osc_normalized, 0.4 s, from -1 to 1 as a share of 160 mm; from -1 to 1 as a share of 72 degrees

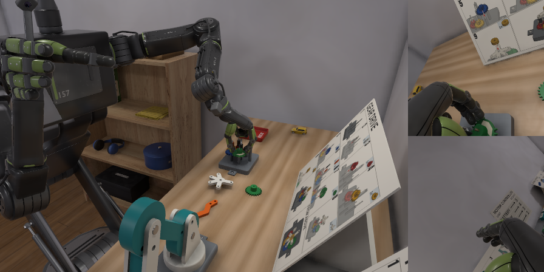R 538 -248 428, 95 32 -2, 32 -92 23, 96, tips 15 -12 123, 21 106 124, 4 106 125, -13 107 122, -28 104 102. L 520 249 75, 0 0 -100, -77 -64 -1, 30, tips 15 -24 124, 24 -69 126, 6 -69 125, -10 -40 66, -22 -39 60. Base. Camera 878 -458 491, -52 74 -43, 82 57 -1

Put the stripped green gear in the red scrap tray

[-0.001, -0.003, 0.000, 0.000, 0.000, 0.000, -1.00, 0.000, 0.000, 0.000, 0.000, 0.000, 0.000, 0.000, 0.000, 0.000, 0.000, 0.000, 0.000, 0.000, 0.000, 0.000, -0.005, 0.006, -0.002, 0.000, 0.000, 0.000, 0.58, -0.001, -0.033, 0.000, 0.000, 0.039, 0.000, 0.002, 0.034, -0.001, 0.000, 0.000, 0.000, 0.000, 0.000, 0.000, 0.000, 0.000, 0.000]
